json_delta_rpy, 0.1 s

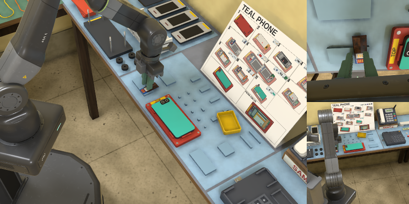R 435 276 30, -7 -8 -99, 74 -68 0, 20. Base. Camera 696 -681 1087, -16 63 -76, 97 24 0

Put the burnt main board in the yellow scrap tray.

{"arm": {"position": {"x": 0.4, "y": 0.1, "z": -3.6}}}
